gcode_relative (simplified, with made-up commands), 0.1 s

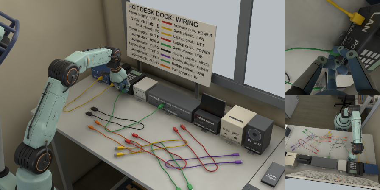R 620 93 47, 20 1 -98, 97 -13 20, 21, tips 0 28 102, 12 2 148, -15 5 149. Base. Camera -504 -1129 1179, 59 56 -58, 65 -75 -7

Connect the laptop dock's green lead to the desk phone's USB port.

G91 G1 X0.7 Y-0.7 Z0.0 A0.0 B-1.2 C1.3 S18.1
